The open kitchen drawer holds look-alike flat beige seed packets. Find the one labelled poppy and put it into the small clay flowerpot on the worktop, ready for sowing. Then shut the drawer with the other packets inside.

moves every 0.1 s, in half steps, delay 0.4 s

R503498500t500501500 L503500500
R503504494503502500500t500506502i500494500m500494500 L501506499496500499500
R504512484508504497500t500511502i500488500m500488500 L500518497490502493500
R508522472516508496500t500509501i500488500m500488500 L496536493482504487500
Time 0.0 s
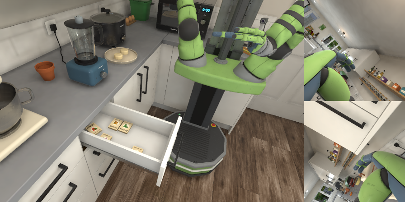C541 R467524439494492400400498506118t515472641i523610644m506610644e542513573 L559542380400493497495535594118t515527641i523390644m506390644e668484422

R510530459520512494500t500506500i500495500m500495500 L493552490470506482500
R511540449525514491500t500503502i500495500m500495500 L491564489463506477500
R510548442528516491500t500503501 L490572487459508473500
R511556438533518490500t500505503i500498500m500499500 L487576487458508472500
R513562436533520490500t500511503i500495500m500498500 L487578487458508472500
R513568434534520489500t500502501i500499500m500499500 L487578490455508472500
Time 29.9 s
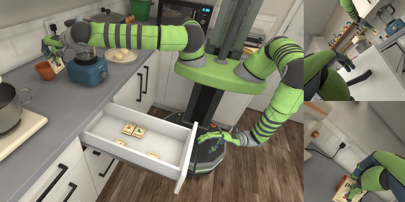C541 R402596418468589532416458534011t515531647i523556643m506556643e539556404 L579672367424564489563577509118t515528641i523389644m506390644e626564367

R415522585497530520500
R428536575499520513500
R445540561
R460534545
R477522528
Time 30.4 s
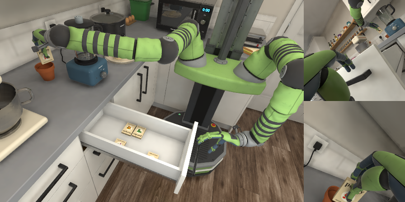C541 R384595433463584540437446556011t515531647i523556643m506556643e519571409 L578672367424564489563577509118t515528641i523389644m506390644e626565367

hold
R499502507
hold
hold
R499510501
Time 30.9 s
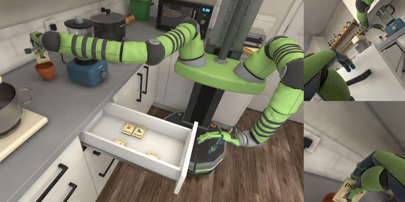C541 R374602442463583541443444560011t515531647i523556643m506556643e507578415 L578672367424564489563577509118t515528641i523389644m506390644e626565367

R494522503
R492538506
R490548507
R492554508
R493554510
R494550511
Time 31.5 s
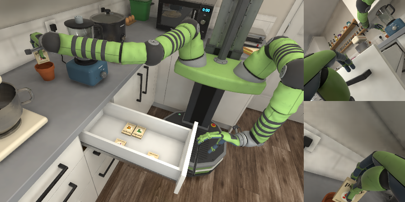C541 R373604443463583541443444560011t515531647i523556643m506556643e506579416 L578672367424564489563577509118t515528641i523389644m506390644e626565367

R497542508
R499528507
Ri499492497
hold
hold
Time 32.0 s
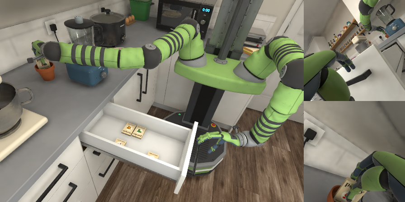C541 R371614444463583541443444560011t515531647i523556643m506556643e504584417 L578672367424564489563577509118t515528641i523389644m506390644e626565367

hold
hold
R503500503
R503506503e497518503
R501510504e496520504
R501514504e496520504
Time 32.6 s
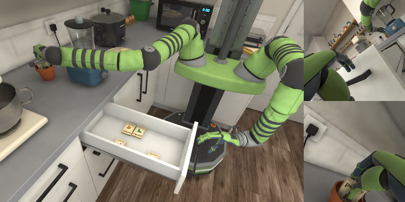C541 R371618445463583541443444560011t514531647i523556644m506557643e503586418 L578672367424564489563577509118t515528641i523389644m506390644e626565367

R501514504e497512503
R501512504
R500512506
R499512504
R501496501
hold
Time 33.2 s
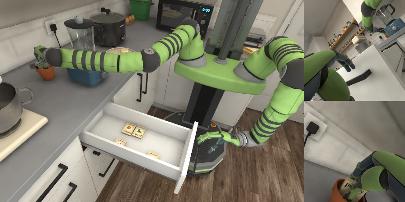C541 R371620445463583541443444560011t514531647i523556644m506557643e503588418 L578672367424564489563577509118t515528641i523389644m506390644e626565367

hold
hold
R504496501
hold
Rt501506500i499495498m500497499
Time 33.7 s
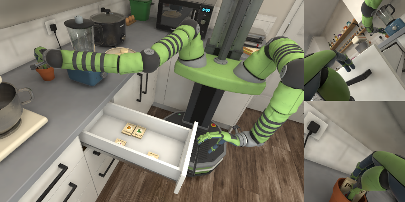C541 R370621445462583542443444560011t514531647i523556644m506557643e503589418 L578672367424564489563577509118t515528641i523389644m506390644e626565367

Rt500502500i500498500m500499500
Rt500499500i500501500m500501500
Rt500499500i500501500m500501500
Rt500498500i500502499m500502499
Rt500497500i500502499m500502499
Rt500495501i500504500m500504500
Rt500496500
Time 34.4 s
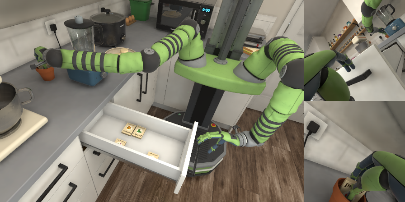C541 R370620446463583541443444560013t514530647i523557644m506558644e503589418 L578672367424564489563577509118t515528641i523389644m506390644e626565367

Rt500495500i500501500m500501500
Rm500499500
R503494500t501497500
R504484499
R506470497
